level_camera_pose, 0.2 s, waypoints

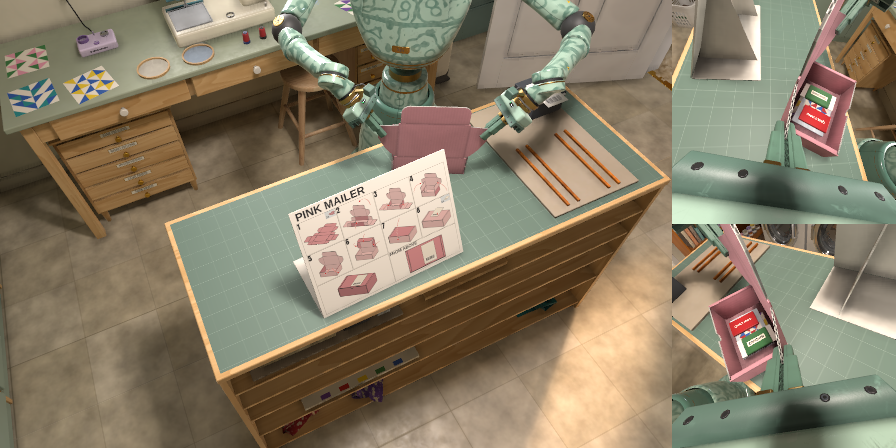R 88 1068 1094, 64 71 -29, -40 -1 -92, 2. L 372 1066 1070, -69 71 -16, -22 1 98, 2. Base. Camera 1220, -3 81 59, 100 4 0
R522767523564571471460499408002 L593766517431571484478501598002 B500500500

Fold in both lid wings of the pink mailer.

R524768527552570451434497425000 L592767522440570461448502585000
